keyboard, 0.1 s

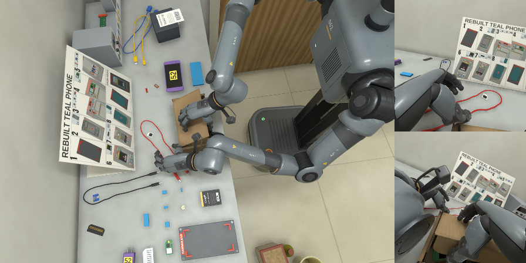R -37 841 321, -10 97 -23, -100 -9 4, 74, tips 15 -3 123, 27 84 125, 6 90 125, -17 93 121. L -150 887 245, -38 70 60, 86 2 51, 48, tips 17 -14 124, 26 -79 125, 6 -79 124, -15 -79 121. Base. Camera 1792, -4 94 34, 100 4 0

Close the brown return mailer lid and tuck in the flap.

R> f1 x2 L> z2
